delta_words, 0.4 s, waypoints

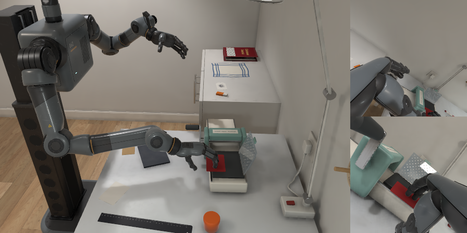R 91 765 889, 42 91 0, 91 -42 1, 63, tips 17 7 123, 27 86 125, 6 88 125, -16 86 121. L -22 451 1276, 25 34 -91, -93 -17 -32, 96, tips 17 13 122, 29 -106 124, 6 -107 125, -18 -107 121. Camera 1574, -1 53 85, 100 2 0

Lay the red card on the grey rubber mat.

R left 2 down 1 near 1 tipaway 0 close 9t500505500i500495500m500493500r500495500 L right 1
